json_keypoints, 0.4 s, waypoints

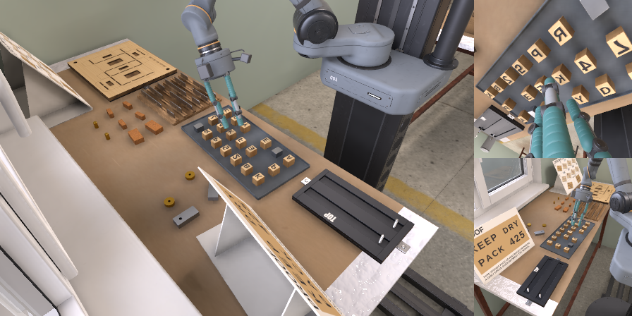R 424 -165 869, 4 47 -88, -7 -88 -47, 42. Base. Camera 948 442 1474, -48 -55 -69, -74 68 -3
{"arm": {"points": [419.9, -220.9, 975.0, 426.5, -137.5, 883.6, 422.2, -191.6, 854.7]}, "base": [0.0, 0.0, 0.000]}

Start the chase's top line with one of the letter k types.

{"arm": {"points": [429.9, -220.7, 944.3, 436.8, -137.4, 852.9, 432.2, -191.4, 823.9]}, "base": [0.0, 0.1, 0.000]}
